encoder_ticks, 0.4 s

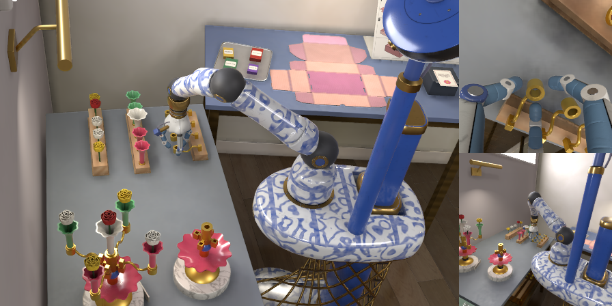R joints 6 54 -41 95 44 49 12, 471 -282 55, 0 0 -100, 21 -98 0, 40, tips 0 -28 147, 24 14 146, -24 14 146. Torso joints 582. Base. Camera 499 1289 1489, -10 -73 -68, -99 5 10
2116,2657,1580,3131,2552,2606,2184,40,0,-28,147,24,14,146,-24,14,146,582,0,0,2048

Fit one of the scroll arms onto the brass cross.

2119,2664,1587,3132,2558,2597,2180,39,0,-27,147,24,13,146,-23,14,146,582,0,0,2048
